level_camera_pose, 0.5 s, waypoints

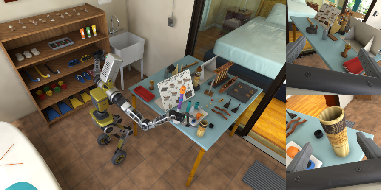R 431 1158 917, 92 39 -8, -10 3 -99, 93. L -284 1016 1680, 100 7 4, 4 -6 -100, 110. Base. Camera 2211, 0 68 74, 100 0 0
R608790479592539492490503401093 L429754670600507504504494400110 B500500500

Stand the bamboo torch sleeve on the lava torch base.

R615775479582556485482500402093
